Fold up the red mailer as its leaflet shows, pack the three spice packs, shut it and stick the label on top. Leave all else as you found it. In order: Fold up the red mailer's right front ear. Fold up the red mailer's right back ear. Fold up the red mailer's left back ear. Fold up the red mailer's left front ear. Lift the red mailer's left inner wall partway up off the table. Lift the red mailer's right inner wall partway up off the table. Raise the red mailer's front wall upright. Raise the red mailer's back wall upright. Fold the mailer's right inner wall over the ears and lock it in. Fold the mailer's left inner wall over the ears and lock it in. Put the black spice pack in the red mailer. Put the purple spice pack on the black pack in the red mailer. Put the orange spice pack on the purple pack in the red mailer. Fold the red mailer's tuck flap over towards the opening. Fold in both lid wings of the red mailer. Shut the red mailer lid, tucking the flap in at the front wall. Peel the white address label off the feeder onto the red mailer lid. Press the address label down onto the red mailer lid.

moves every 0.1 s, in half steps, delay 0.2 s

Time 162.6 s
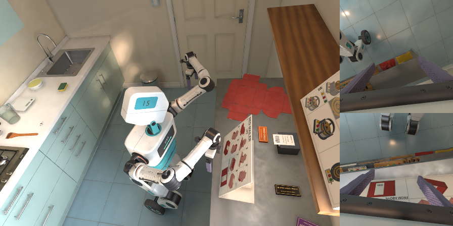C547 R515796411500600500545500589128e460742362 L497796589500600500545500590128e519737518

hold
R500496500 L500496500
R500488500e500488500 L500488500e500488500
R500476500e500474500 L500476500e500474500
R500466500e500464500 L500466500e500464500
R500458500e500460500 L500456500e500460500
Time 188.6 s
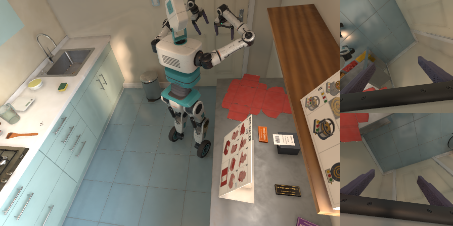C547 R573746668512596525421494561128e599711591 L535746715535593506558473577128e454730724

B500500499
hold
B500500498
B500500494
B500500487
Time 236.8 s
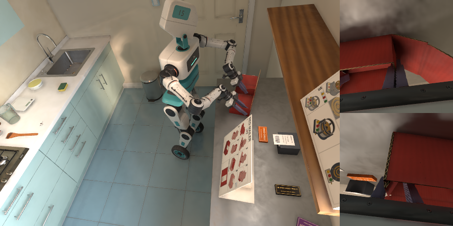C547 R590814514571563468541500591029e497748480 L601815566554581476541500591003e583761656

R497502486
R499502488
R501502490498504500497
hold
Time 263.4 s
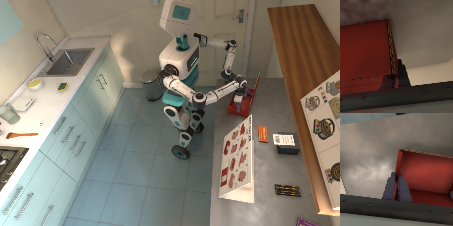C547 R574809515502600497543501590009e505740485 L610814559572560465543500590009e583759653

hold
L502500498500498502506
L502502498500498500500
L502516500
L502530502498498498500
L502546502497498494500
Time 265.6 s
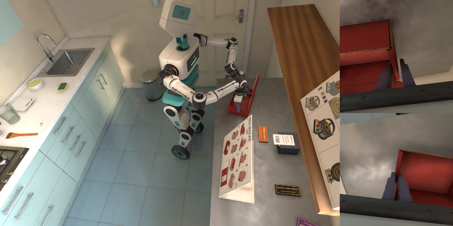C547 R574809515503600497543501590009e505740485 L605811562553581475542500591022e585754652

L472454521535498550500
L492486525524500524500
L504512520513500507500
L503524508
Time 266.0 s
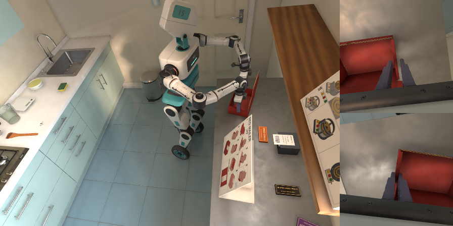C547 R574809515503600497543501590009e505740485 L597799566511599502542493590022e587743639

L502532500
L500540500
L502544502
hold
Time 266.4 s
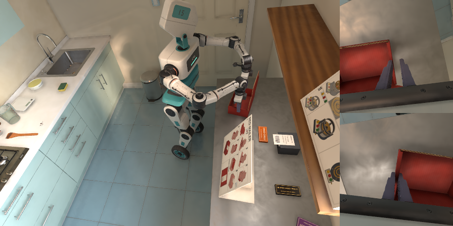C547 R574808515503600497543501590009e505740485 L597801569507599508543490590021e586744638

hold
hold
L500504504e502492502
R500500500 L495462508e506462505
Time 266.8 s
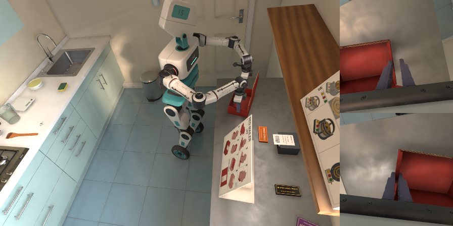C547 R574809515503600497544501590009e505740485 L597801569507600507543491590021e586744638

L476418522500502498500e510422525
R500500502e500500502 L456396542496510498507e507408549
R519500512498488502500e520498518 L450406563492534499500e504436581
R544502522498474502500e539496536 L452422578488560503514e498466604
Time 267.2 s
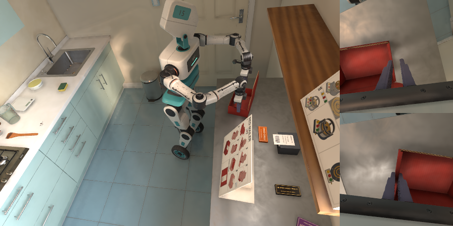C547 R574809515503600497543501590009e504740484 L595793571507599508543490590022e588735640

R559502532500464500500 L458436584482578502500
R567502539498460500500 L462444585480586502504
R572502545498458500500 L469456571484574502500
R570502545498458500500 L477470550490554501500
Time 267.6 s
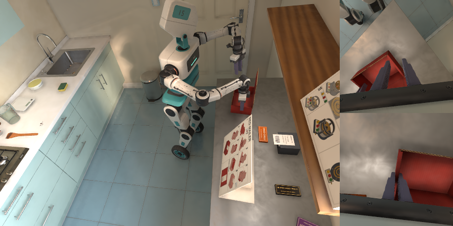C547 R582808519502600498527501596009e511740491 L584774587508599494575498566036e587726663

R558502540498464500500 L488486525496530502500
R545504531498474498523
R527504517498486498500
hold
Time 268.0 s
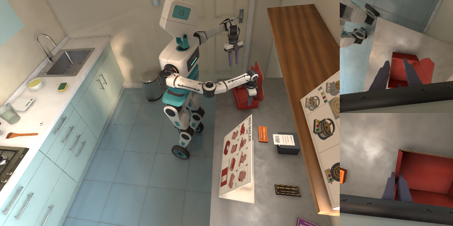C547 R596808529502600499497501600009e523739508 L579767598503598482596502529040e581728680

hold
hold
hold
hold
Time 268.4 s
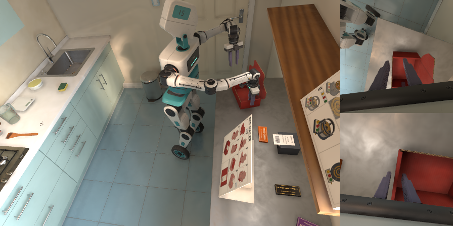C547 R600809532503600499491502600032e525739513 L579767598502599483596503529040e582728680

L500500500
R500490500
R494444499
R482400498502502500510e491448471
R454406496502504498500e468452439
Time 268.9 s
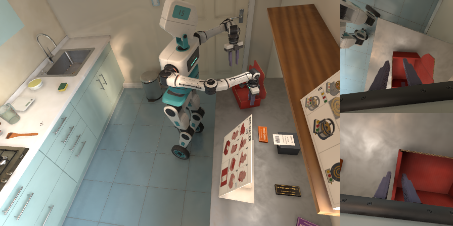C547 R600808531503600498491502600032e525739513 L579767598502599483596503529040e582728679

R426436493504508496500
R408452491506510497519
R395450490506512497500
R384450491507514495508
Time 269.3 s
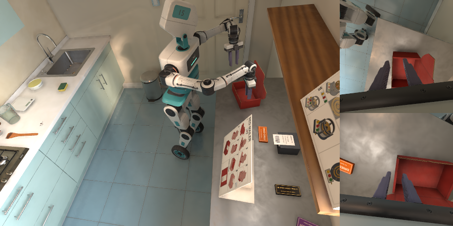C547 R590790531506600500494501600042e518730500 L579767598502598483596503529040e582728680

R380450490507514495500e413484425
R379452488506512497509
R381450488506512497500
R392456492506512499504
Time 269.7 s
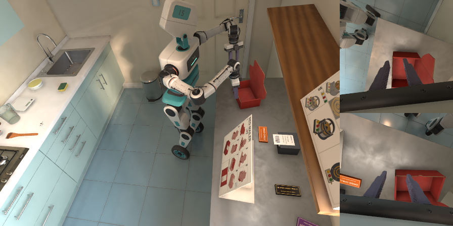C547 R566778528512599503504497600059e500728481 L579767598502598483596503529040e582728680

R416466494506510499500
R446478495504506500500
R476492498
R494500501
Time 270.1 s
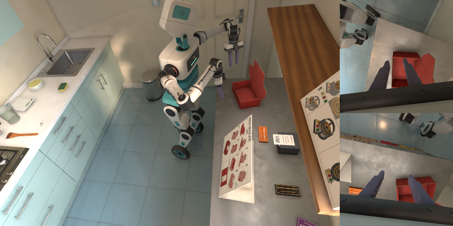C547 R543768526516599506512492599072e482725471 L579767598502598483596503529040e582728680

hold
hold
hold
hold
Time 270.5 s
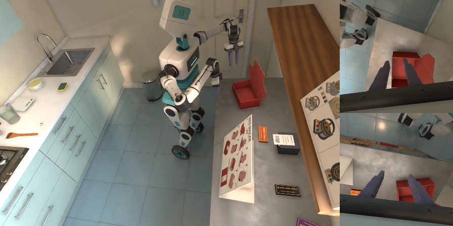C547 R540767525515599506513492599072e480725470 L579767598502599483596503529040e582728680

R498500502
hold
hold
hold
B500500501
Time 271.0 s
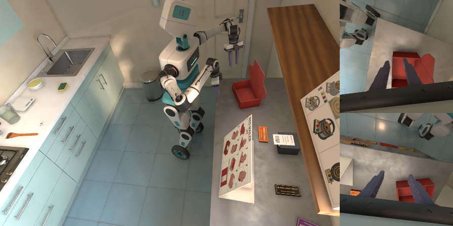C547 R539767526515599506513492599072e480725470 L579767598502599483596503529040e582728680

B499500505
B499500510
B498500516
B498500521
L500500502 B497500526
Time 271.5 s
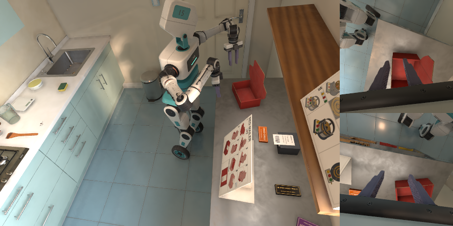C547 R541767527515599507511492599072e482725470 L578767600503599483595503531040e580728681

B497500531
B496500537
R502500502 B496500542
B495500546
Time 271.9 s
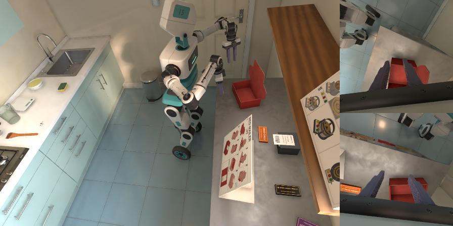C547 R546767534514599508502492600072e491725472 L577767611504599483592503539040e572728690

L500500502 B495500550
B494500555
B494499559
B493499563
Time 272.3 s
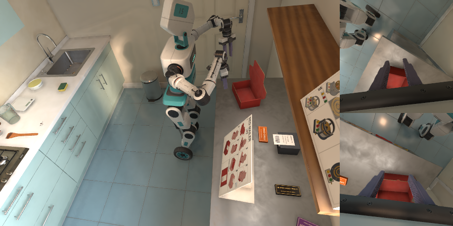C547 R553767547513599510487492599072e508725478 L572767628506598484585503552040e557728705

B493500566
B493500569
B492499572
B492499575
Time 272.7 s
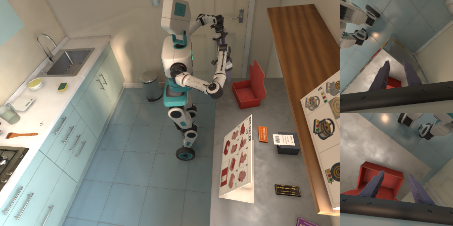C547 R560767566511599512468492594072e528725488 L562767648510598486573503568040e532728721

B492500577
B492500579
R500500502 L500500502 B491499581
B491499582
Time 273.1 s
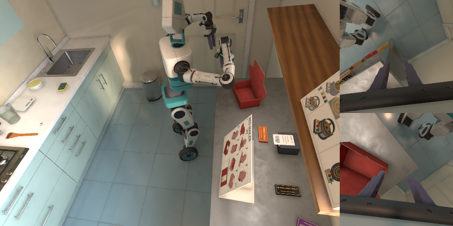C547 R562767589507599515447492584072e550725506 L546767670513598488555503584040e500728733

B491499583
L500500500500498500500 B492499583
B492499583
B491500583
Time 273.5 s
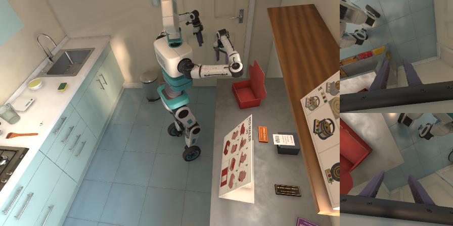C547 R558767614503599516427492568072e568725530 L522767688515598492531503595040e461728737

B491500583
B491499582
B492499580
B492499578
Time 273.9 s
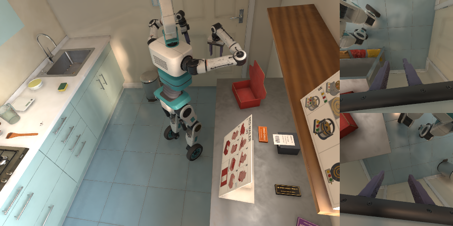C547 R548767638499599516412492546072e579725559 L494767700517598496505503600040e423728732

B492500577
B492500574
B492500571
B493499569
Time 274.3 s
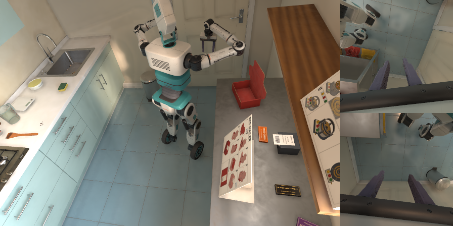C547 R534767657495599515403492524072e583725589 L466767704518598500481503598040e389728717

B493499566
B494499562
B494500557
B494500553
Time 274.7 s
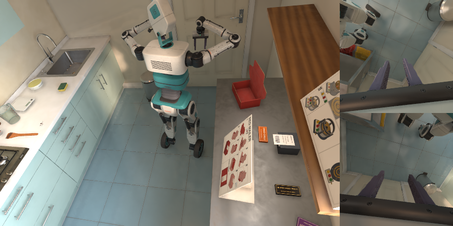C547 R518767670492599514400492503072e580725614 L442767702517598504461503592040e363728698

L502500500 B495500549
B495500545
R502500500 B496500540
L500500500500502500500 B496500535
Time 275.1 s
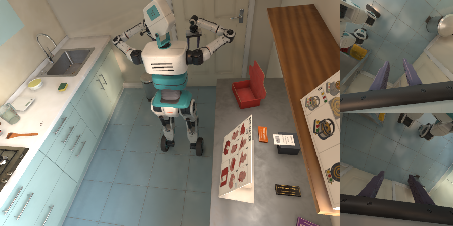C547 R504767678490599513401492487072e574725634 L424767697516598507446503584040e346728680

B497500530
B497500525
B498500520
R502500500 B499500514
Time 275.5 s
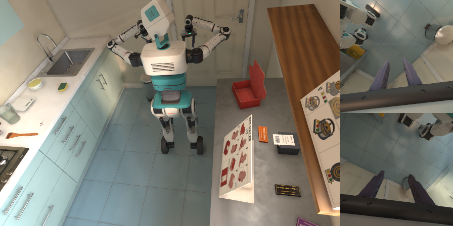C547 R494767682489599512403492476072e568725646 L413767692516598508439503579040e336728666

L502500500 B499500508
B500500503
hold
hold
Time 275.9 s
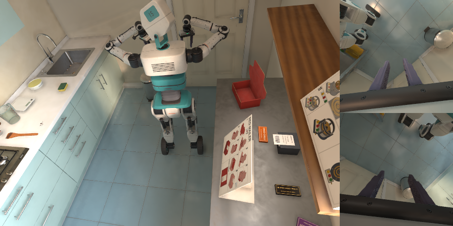C547 R491767683488599511404492473072e566725650 L409767690515598509436503576040e333728660

hold
R500500498 L500500500
hold
hold
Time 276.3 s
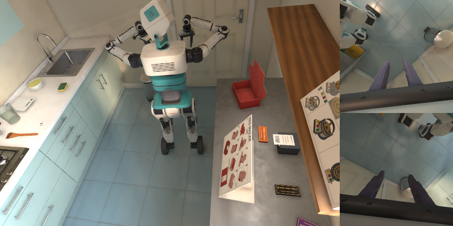C547 R491767683488599511404492473072e566725651 L409767690515598509436503576040e333728660

hold
B499500500
B496500500
B492500500
B487500499
B483500499
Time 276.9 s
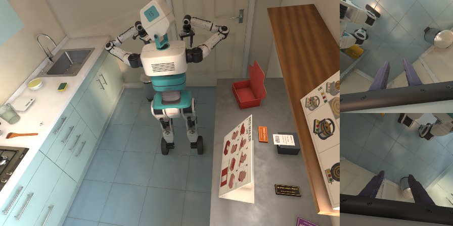C547 R491767682488599511404491473072e566725650 L409767690515598509436503576040e333728660

B479500499
B475500499
B470500498
B467500498
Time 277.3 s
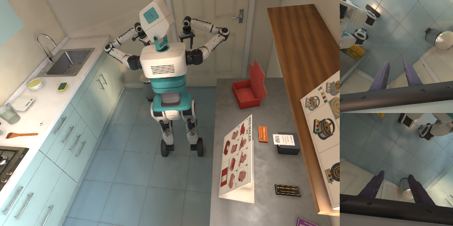C547 R491767675488599511404491473072e565725642 L409767683515598509436503577040e333728653

B463500498
B459500498
B456500498
B453500498
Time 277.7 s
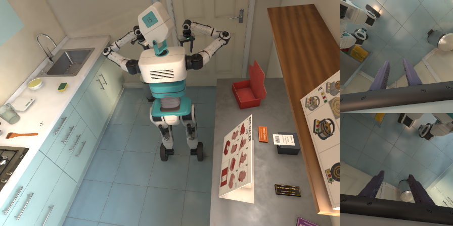C547 R490767660488599511404491474072e564725627 L408767668515598509436503577040e332728639

B449500498
B446500497
B444500497
B441501497
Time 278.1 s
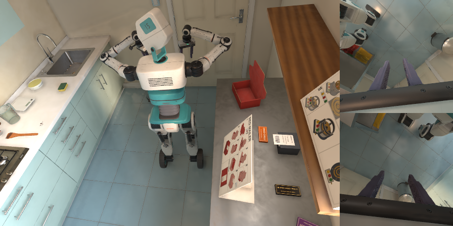C547 R489767639488599511404491474072e563725605 L407767647515598508437503577040e330728618

B438501497
B436500497
B434500497
B433500496
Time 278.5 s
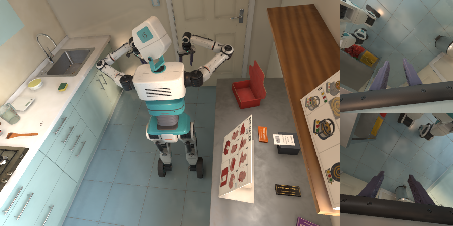C547 R487767612488599511404491475072e561725578 L405767621515598508437503578040e328728593

B431500496
B430500497
B428500497
B427500496
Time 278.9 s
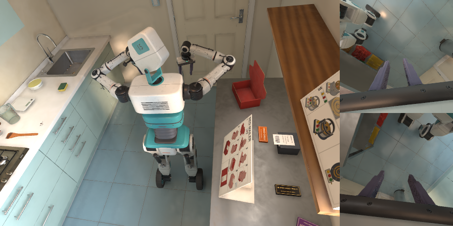C547 R484767581488599512403492476072e558725546 L403767592515598508438503579040e326728564

B427501496
B427501496
B427500496
B427500496
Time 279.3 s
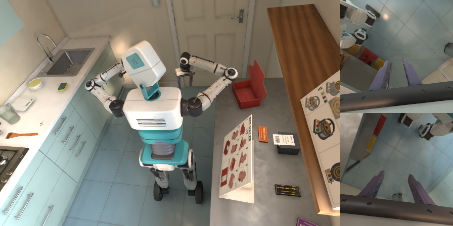C547 R482767548489599512403491477072e555725513 L400767560515598508439503579040e322728533

B428500497
B428500497
B429500496
B430501496
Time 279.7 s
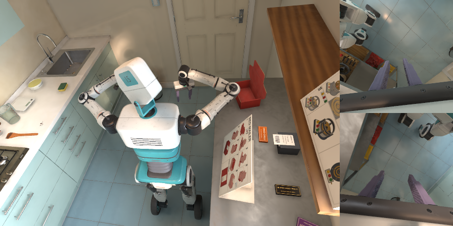C547 R478767515489599512403492478072e551725479 L397767527516598508440503580040e319728502

B432500497
B433500497
B435500497
B438500497
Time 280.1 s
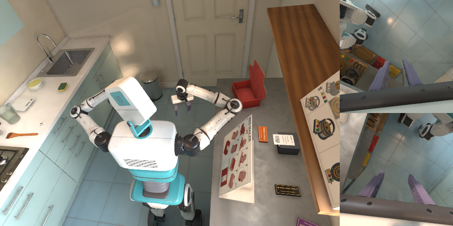C547 R474767484489599512402492479072e547725446 L393767497516598508441503581040e315728472

B440500497
B442501497
B445501497
B448500497
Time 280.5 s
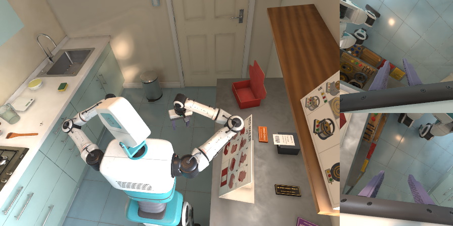C547 R471767455489599512402492480072e543725417 L390767469516598508442503581040e312728445

B452500497
B455500498
B458500498
B461500498
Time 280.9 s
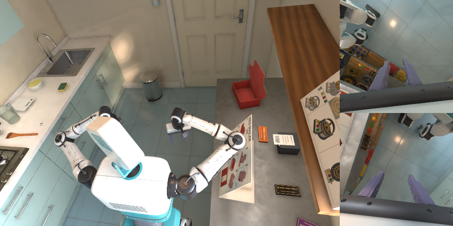C547 R468767431489599512402492481072e539725393 L387767446516598508443503582040e308728423

B465500498
B469500499
B474500499
B478500499
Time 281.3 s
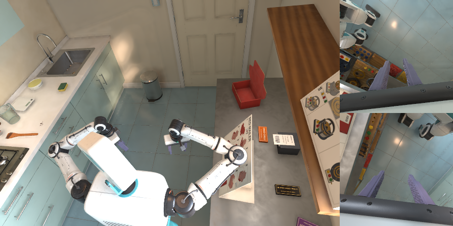C547 R465767414489599513402492482072e537725375 L384767429516598508443503582040e306728406

B481500499
B485500499
B490500499
B494500500
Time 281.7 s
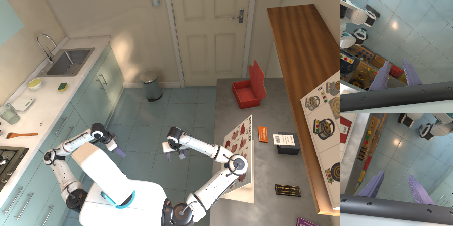C547 R464767403489599512402492482072e535725364 L383767419516598507443503582040e304728396

hold
hold
hold
hold
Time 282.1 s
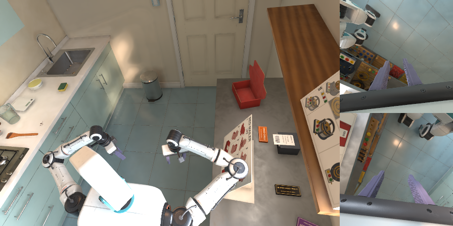C547 R463767400489599513402492482072e534725361 L382767416516598507443503582040e304728393

hold
R542498464498488516508
R584496426497476530500
R600498405499472532500
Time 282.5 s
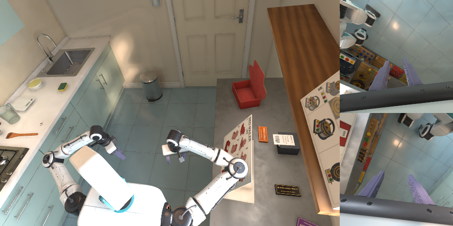C547 R463767400489599512402492482072e534725361 L382767416516598507443503582040e304728393

R590500400502472524500
R584504398502474516500
R585508394505474513500
R585510392505476507500
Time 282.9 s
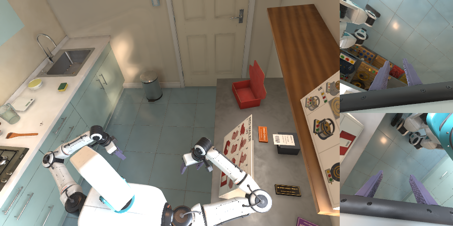C547 R483767382467594508411471464080e550732324 L383767416516598507443503582040e304728393

R587512392508476501500e455488347
R589518396509476495500e445500368
R592520400509478489500
R600524405508476485500
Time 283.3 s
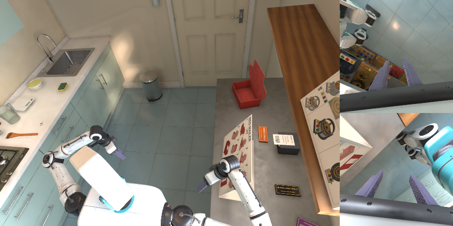C547 R502769359460591506421469447080e545729285 L382767416516598507443503582040e304728393

R607528412508476481500e437488422
R618530425507476475500e449488443
R627532438505476472500
R635536459505476470500
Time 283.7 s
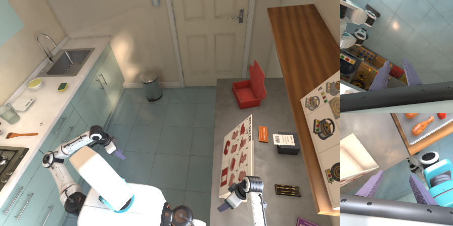C547 R524774338467594507430481432080e531728262 L382767416516598507443503582040e304728393

R641538480503476468500
R640536504499476468500
R638536526497476468500e542506544
R632536547497476472500
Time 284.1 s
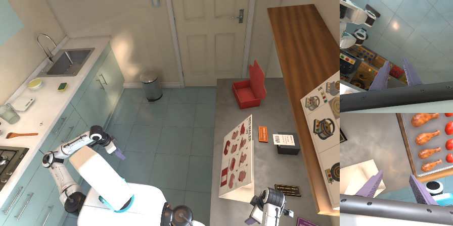C547 R553782329486599508441498419080e528728258 L382767416516598507443503582040e304728393

R625534562495478473500
R615532578492478475500
R606532591490476479500
R593532601490476483500
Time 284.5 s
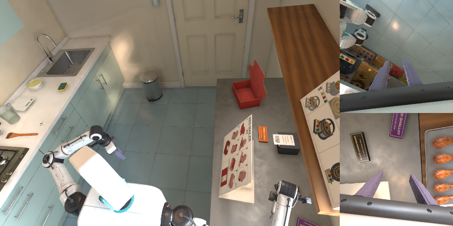C547 R581789338505600505457506410080e539729272 L382767416516598507443503582040e304728393

R580530606489476485500
R561526596489478487500
R541520578491482491500
R520510546497490494500
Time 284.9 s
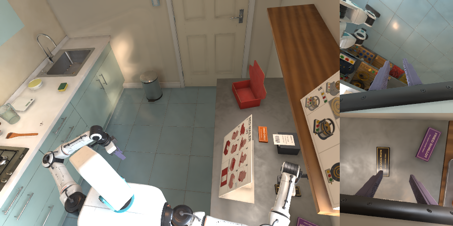C547 R602796359516599499474503403080e549731297 L382767416516598507443503582040e304728393

hold
hold
hold
hold
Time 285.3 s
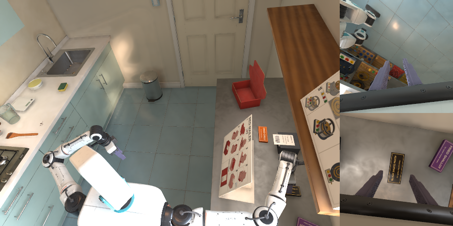C547 R607799370520598496483500402080e551734310 L382767416516598507443503582040e304728393

hold
R502500502
hold
R502500502
